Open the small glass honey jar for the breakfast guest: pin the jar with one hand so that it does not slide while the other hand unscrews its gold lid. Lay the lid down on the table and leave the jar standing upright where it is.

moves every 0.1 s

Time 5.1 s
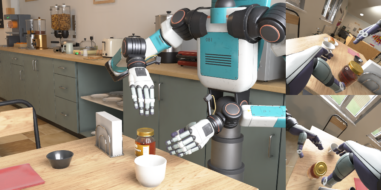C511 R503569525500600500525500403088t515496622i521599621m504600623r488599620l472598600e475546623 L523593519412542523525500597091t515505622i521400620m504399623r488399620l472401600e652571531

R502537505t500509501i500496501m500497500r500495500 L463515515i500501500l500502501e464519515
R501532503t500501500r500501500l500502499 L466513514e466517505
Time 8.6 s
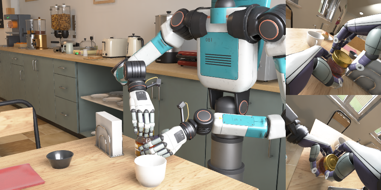C511 R503588527500600500525500403053t515513622i521581623m504581623r488579620l472580607e481551629 L503601526412542523525500597063t515493623i521416623m504415623r488416620l472416605e632581530

Rt504541487i499477497m500489498 Lt503458490m500509499r500507499
Rt504541486i499472495m500483497r500499500 Lt503455487i500532495m500513498r500508499l500503501
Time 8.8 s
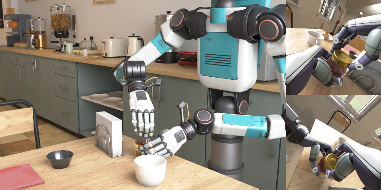C511 R503588527500600500525500403051t515515622i521581623m504581623r488579620l472580607e481550629 L503601526412542523525500597062t516493623i520416623m504415623r487417619l472416605e632581530

Rt504541484i499471494m501482496r500496500l500496501 Ll500505501
Rr500494500l500495501 Lr501508500
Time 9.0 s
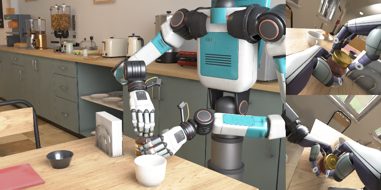C511 R503588527500600500525500403051t515514622i521580623m504580623r488577620l472578607e481550629 L503601526412542523525500597061t516493623i521417623m504416623r487418619l472420606e632581530

Ri499472495m501484496 Li499530495
Lt502457487i499528496
